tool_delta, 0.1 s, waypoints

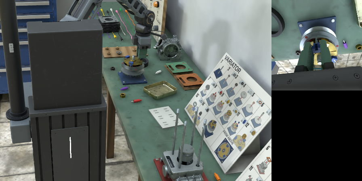R 72 820 1760, -1 100 -1, 27 0 -96, 17. Base. Camera 946, 3 50 87, 100 -6 0

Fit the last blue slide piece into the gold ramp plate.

R501499506499501501483 B500500500
